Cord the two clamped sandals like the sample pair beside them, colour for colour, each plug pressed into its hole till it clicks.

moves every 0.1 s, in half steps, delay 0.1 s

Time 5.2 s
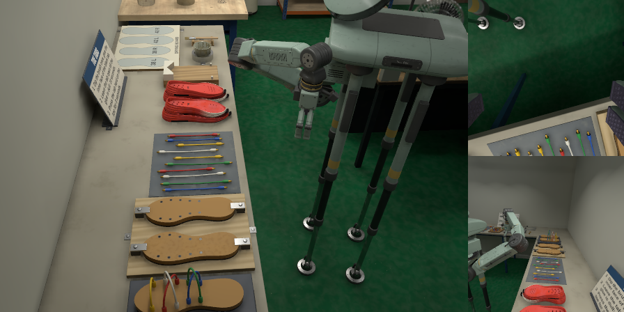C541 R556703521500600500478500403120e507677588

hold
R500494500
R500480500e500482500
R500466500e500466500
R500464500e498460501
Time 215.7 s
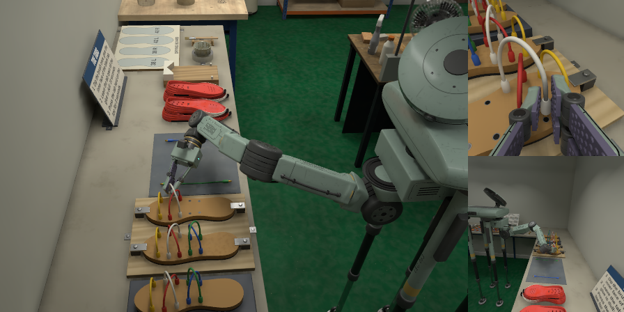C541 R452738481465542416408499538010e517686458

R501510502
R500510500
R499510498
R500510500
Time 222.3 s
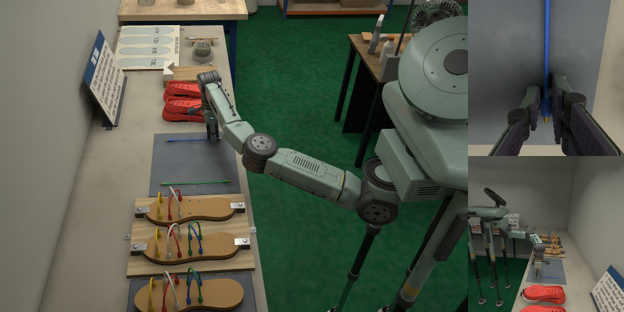C541 R481754566506600500490500600011e519704487

hold
hold
hold
R498490501
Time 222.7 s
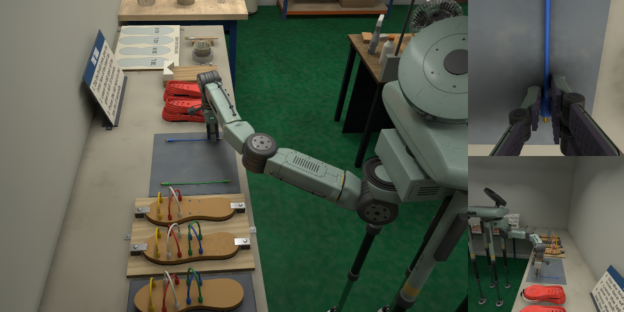C541 R481754567506600500490500600010e519704487

R498476499501500502500e503478497
R497454497498500515500
R496438493496498530500
R496426493495496549500
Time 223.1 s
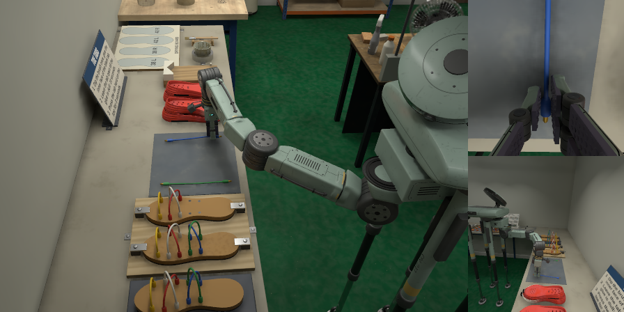C541 R480746566498600499490500600010e519697484

R493424490493496564500
R491422474489492572500e516420467
R490426455486486570500e516434469
R487428431486480568500e511452466
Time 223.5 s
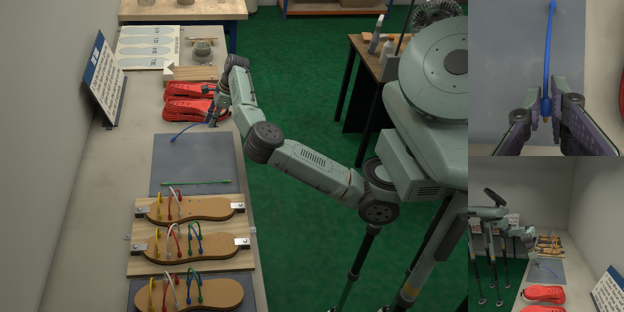C541 R479730562452588492485501599010e522682476

R484434413485476564500e513456463
R485448400486478554500e510458456
R486462392488480541500e498482440
R485480386494486522500e491496422
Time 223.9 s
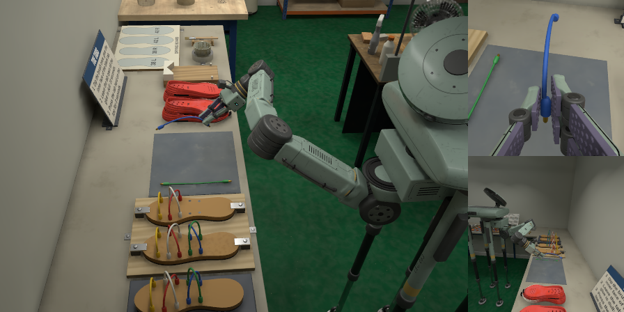C541 R476717542422557475470500595010e523674466

R486494382497490511500e496494405
R488500381497492505500e506488401
R487502379497494505500e511494397
R487502379497494505500e505518393
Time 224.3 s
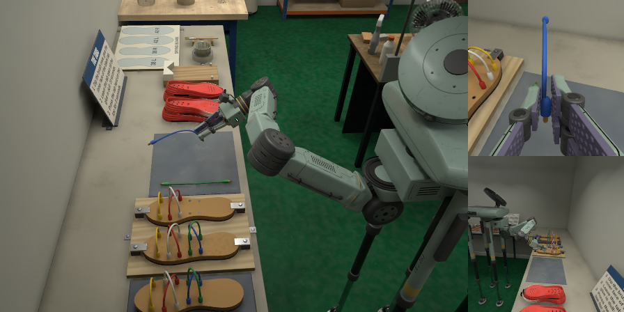C541 R473715517418548469464499593010e524673443

R488500383497494505500e511522397
R486500383497492505500e526506399
R488502381497492505500e539498400
R490508389499494504500e543502407
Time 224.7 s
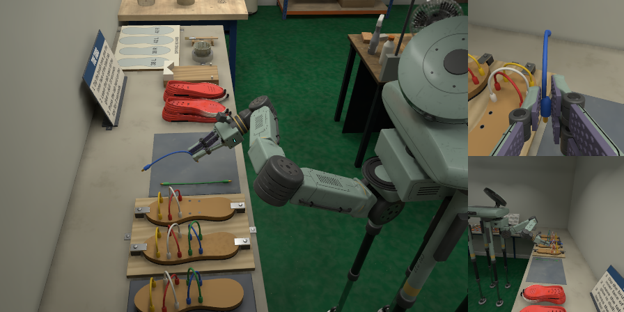C541 R471715491418544465460499592010e529675421

R493518400499496502500e541508416
R496540426499496502500e524516444
R499562452
R502576468
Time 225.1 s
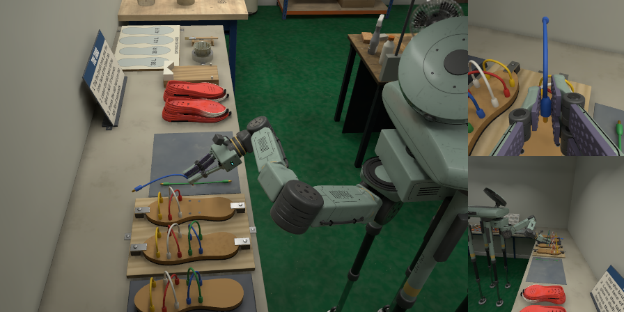C541 R470722472418542462457498590010e535678407

R500576477
R493558481
R485540483
R484522488
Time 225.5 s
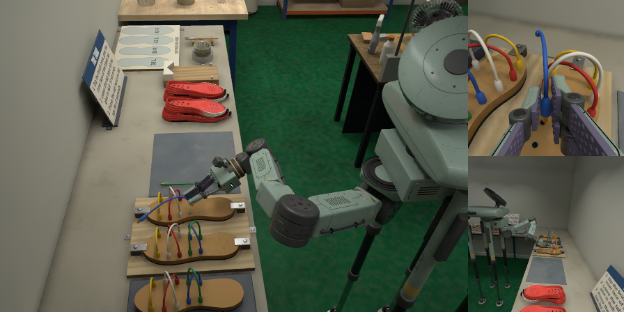C541 R469736467418542462457499590010e534685405

R487510491
R493502496
hold
hold
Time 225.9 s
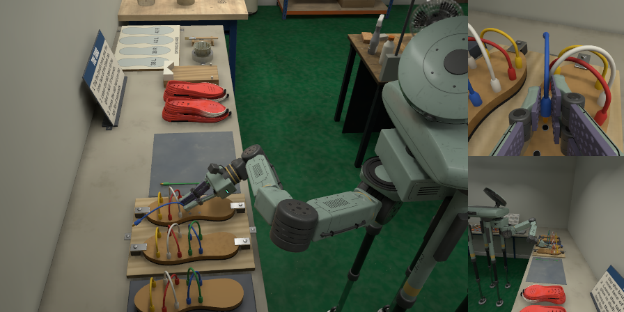C541 R466738465418542462457499590010e534686404

R501500502
hold
hold
hold
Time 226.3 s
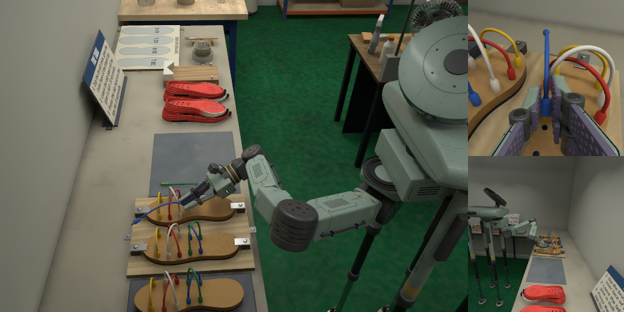C541 R466738465418542462457499590010e534686404

hold
hold
hold
hold
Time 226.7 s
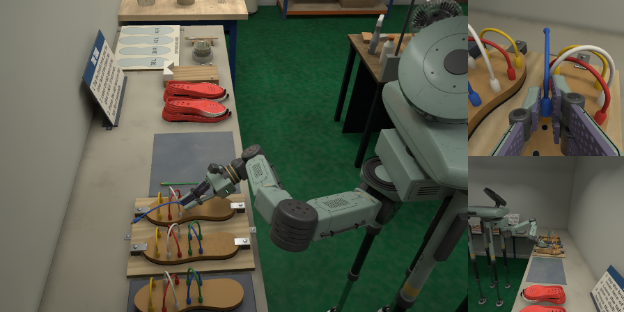C541 R466738465418542462457499590010e534686404

hold
R502504501
R504510501
R502510501
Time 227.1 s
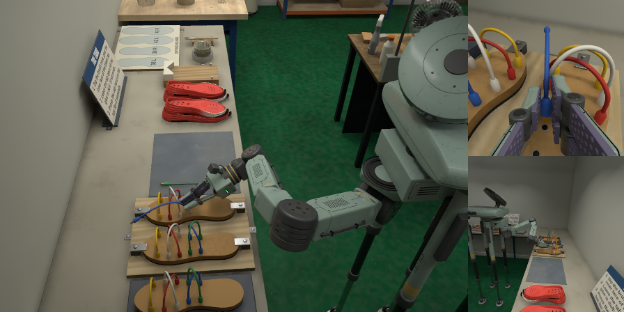C541 R467739466418542462457499590010e533686404

R501510502
R502510499
R504508501
R507504502
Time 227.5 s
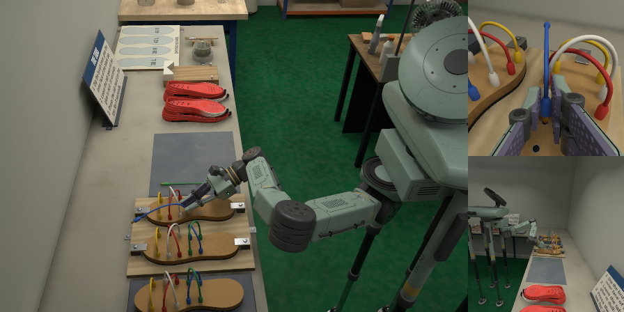C541 R467741466418542462457498590010e533687405

R512504505
R517504508
R517504508
R509506504
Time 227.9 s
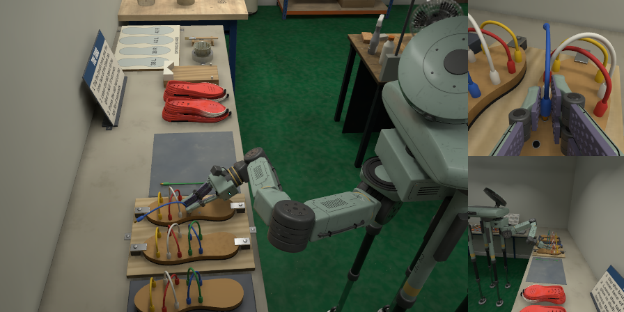C541 R469741467417541462457498590011e532687405

R502506499
R500506500
hold
hold
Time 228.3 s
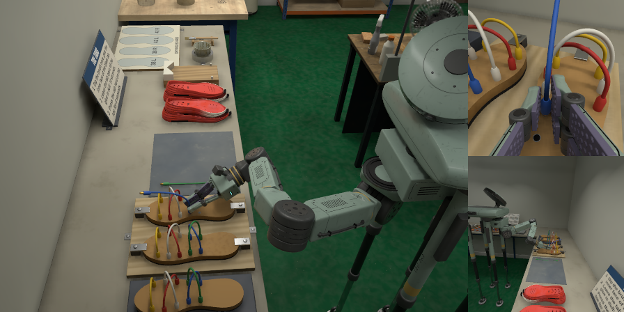C541 R469741467418542462457498590010e532687405

hold
hold
hold
hold
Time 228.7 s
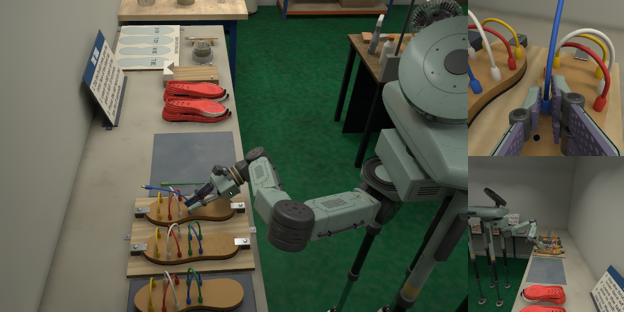C541 R469741467418542462457498590010e532687405

hold
hold
hold
hold
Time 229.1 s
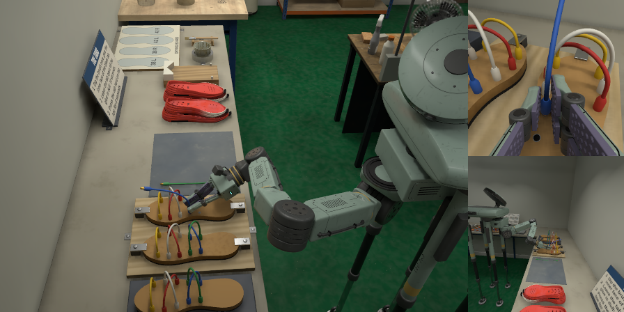C541 R469741467418542462457498590010e532687405

R502508499
R502510499
R502514499
R500518500
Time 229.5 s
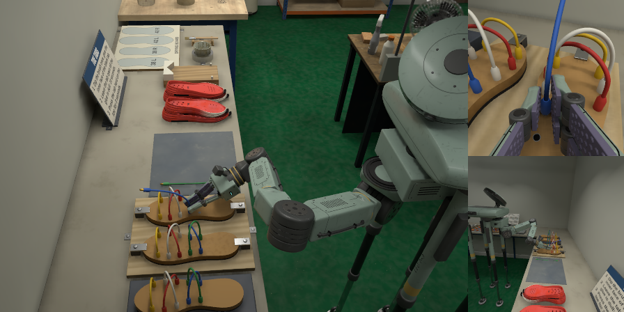C541 R469741467417541462457498590010e532688405

R500520500e497504503
R499522498e499502502
R499518498
hold
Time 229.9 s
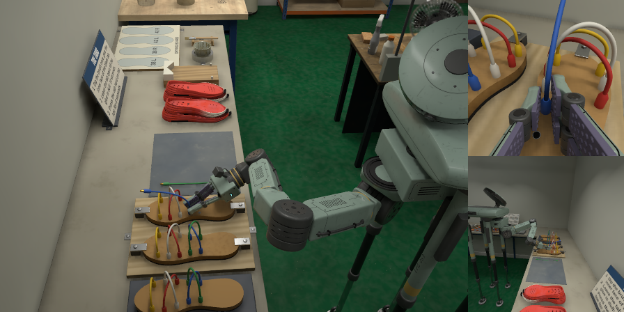C541 R469743467417540461457498590010e532688406

R500508500
R500502500
R500498500
R502496499
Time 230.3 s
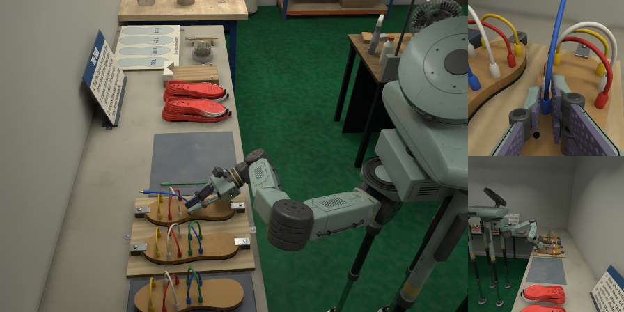C541 R469743467418542462457498590010e532687405

hold
hold
hold
hold
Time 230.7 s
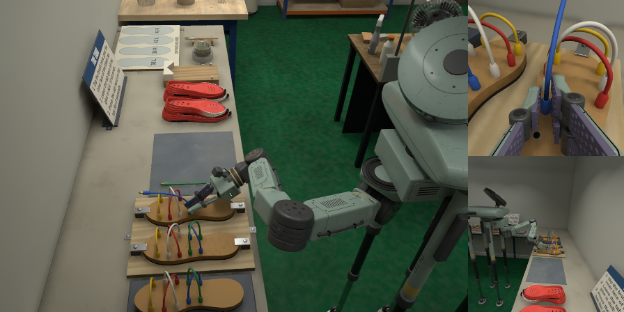C541 R469743467418542462457498590010e532687405

hold
hold
hold
hold
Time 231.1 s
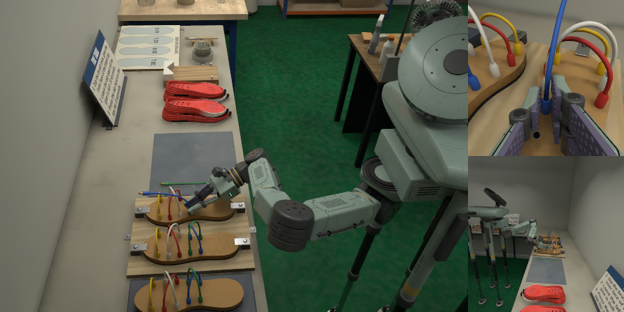C541 R469743467418542462457498590010e532687405

hold
hold
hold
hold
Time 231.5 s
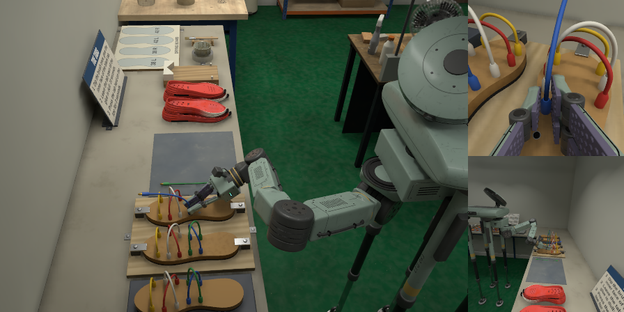C541 R469743467418542462457498590010e532687405

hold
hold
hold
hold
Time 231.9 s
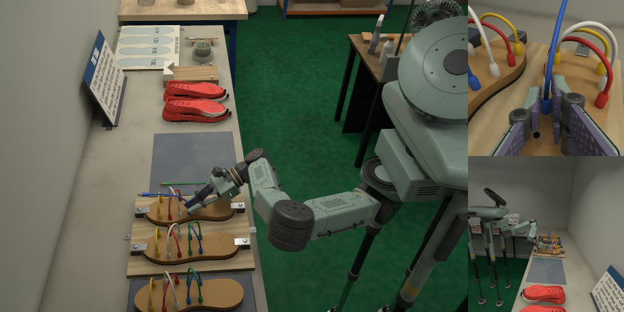C541 R469743467418542462457498590010e532687405

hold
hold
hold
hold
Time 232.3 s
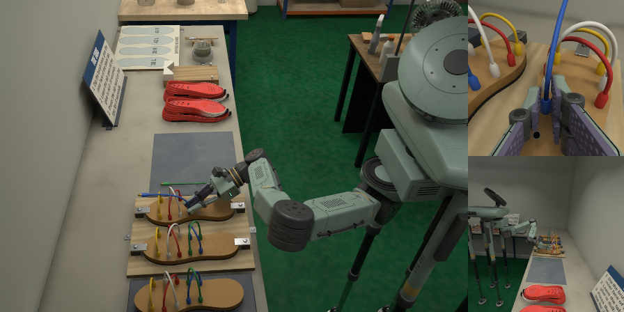C541 R469743467418542462457498590010e532687405

R502496499500500500510
hold
hold
hold
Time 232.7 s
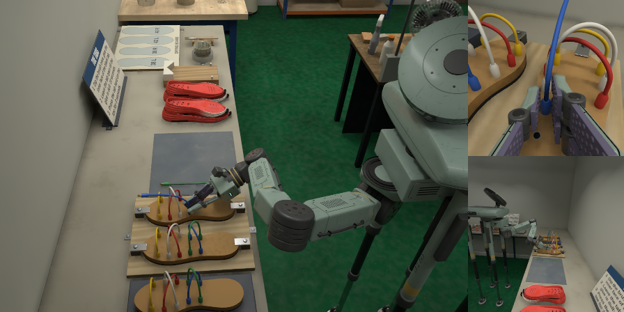C541 R469742467418542462457498590017e532687405

hold
R505496505501500498500
R513488509502500493500
R523476514505500488500
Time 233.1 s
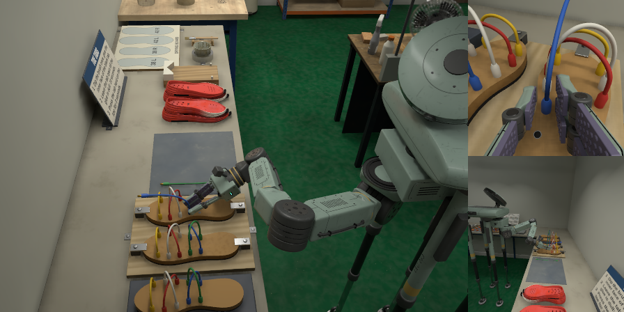C541 R470741467418544462457498590020e533687405

R533464522509500481500
R529456521520492482500
R512454513530482489500
R490456501544470500500
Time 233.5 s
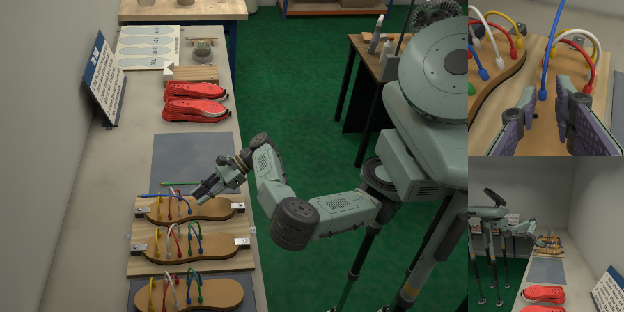C541 R476733471426557465453493588021e534686404

R471458492557456511505e499524488
R468462488563446518500e498518492
R475468492564442520500e500500500
R484476496562442520500e502492501
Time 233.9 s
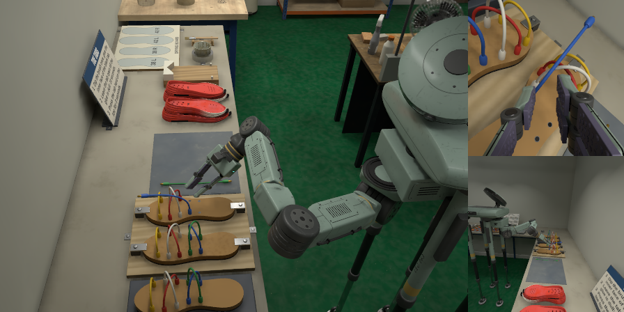C541 R471725470432566467430456557026e534689402

R489478497564440520500e504490501
R487480497561440518500e497504503
R478480496561436518500e495500505
R471482494559434519500e496494507
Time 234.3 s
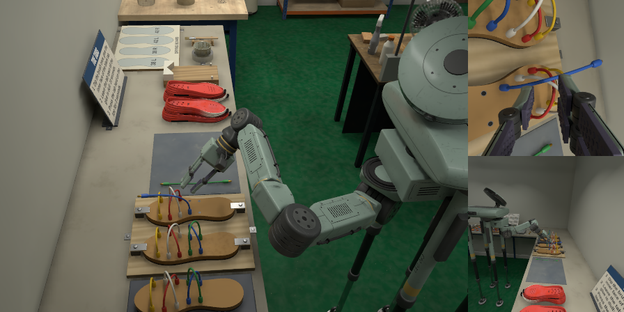C541 R468720469437571469426432495026e534688403

R466480491555434518500e491504511
R464480489555434518500e491506511
R462480490557434517500e496492509
R462480492557432517500e494496510
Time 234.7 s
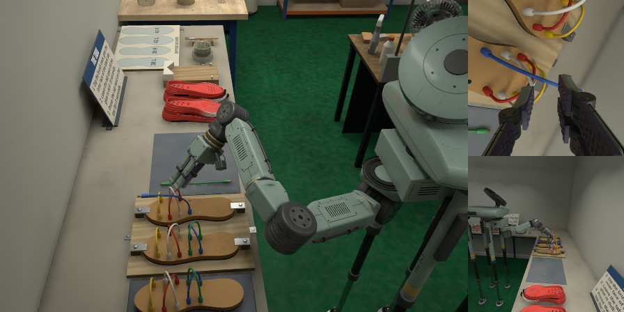C541 R460716467442576470454440435025e532688405

R462482490555432518500e487514512
R459492488550436515500e484524511
R457502489546440514500e484526511
R464506491537450513500e486522510
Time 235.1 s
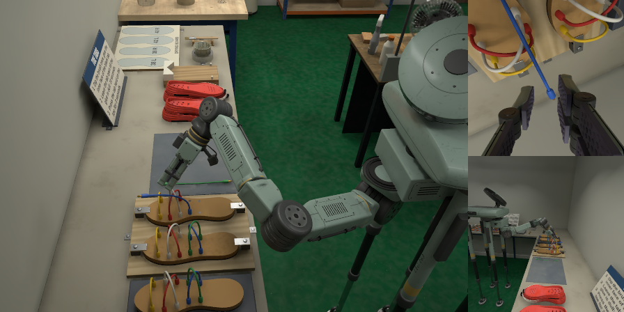C541 R451713465447581474501470405026e529692408

R473508493527464507500
R484504496514480504500
R495502497
R499500498501500502500
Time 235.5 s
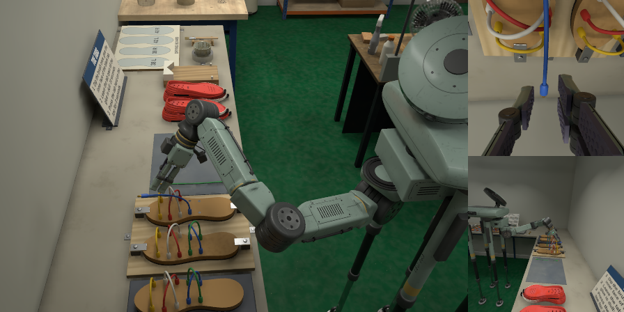C541 R446714463449582476525487404025e527694409

hold
R500500500
R496506499501502496500
R487518497501504489500
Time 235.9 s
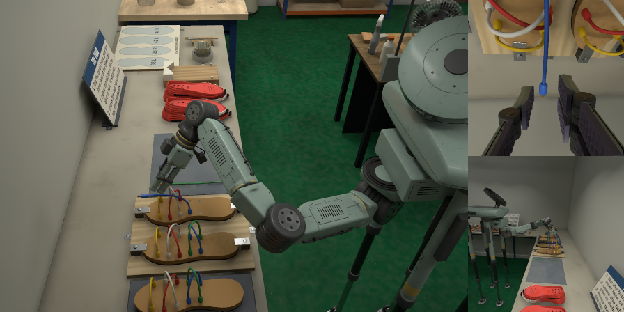C541 R446714463449582476524487404026e527695409

R480528495503506487500
R477534492503508487500
R481532493502506491500
R486524496
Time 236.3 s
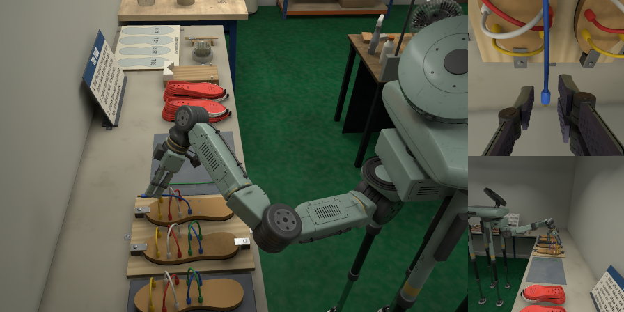C541 R442720462456587480519487403026e525698411

R493514496
R498504499500500500500
R500500500
R500500500500500500474
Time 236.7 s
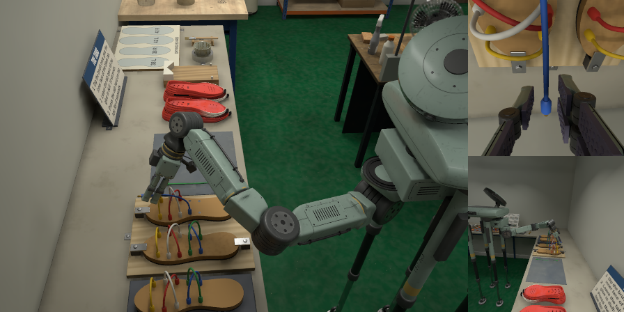C541 R441723461456588480518487403026e525699411

hold
R500500500
hold
hold
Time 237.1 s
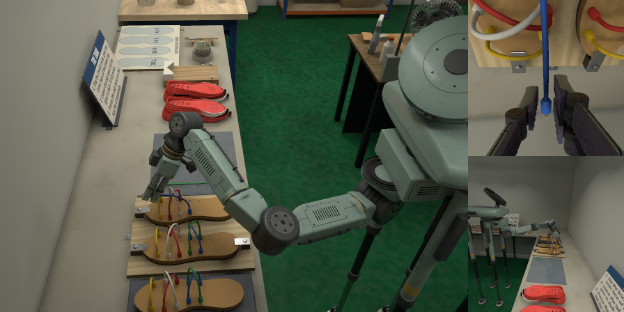C541 R441723461456588480518487403011e525699411

hold
hold
hold
hold
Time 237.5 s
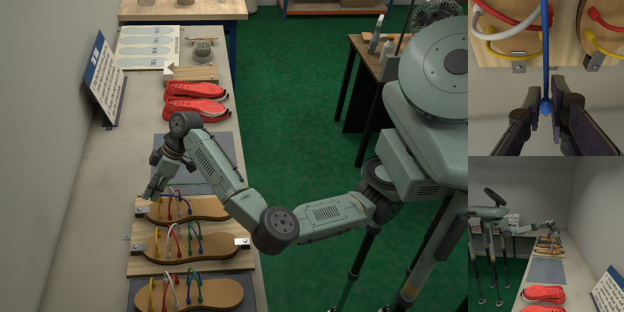C541 R441723461456588480518487403010e525699411

hold
R504492505494514500500
R510484512485532500500e510482491
R516476529475554501500e512474490
R525472545465572501500e510476493
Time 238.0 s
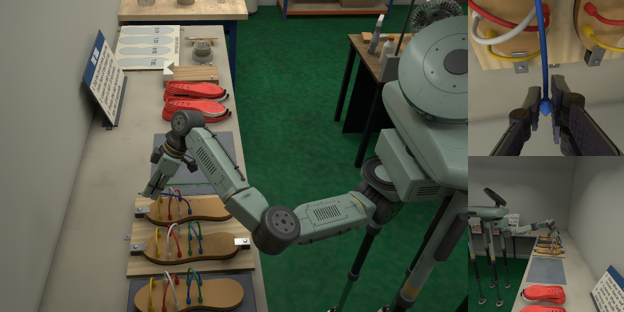C541 R442721463453586481502479402010e526696409

R536480563459578503500e509478495
R549492571458576506500e509480495
R565500569457574504500e512480490
R579502559455572504500e517478485
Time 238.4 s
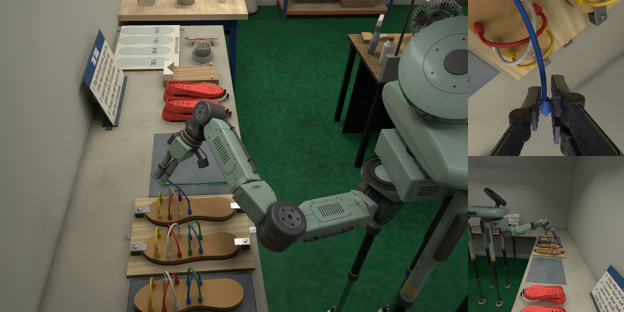C541 R451717477440579486452451427010e529691408

R586500540452570507500e525474477
R585500522450568508500e533474468
R576504506448568508500e539476462
R564508492443568510500e544478457
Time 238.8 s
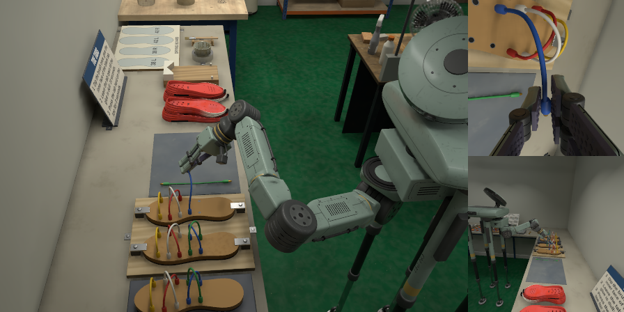C541 R469717485430571493431430483010e536686402

R542516486441566512500e530508460
R523522485438566515500e527520461
R506528486436562516500
R499530488433560519500
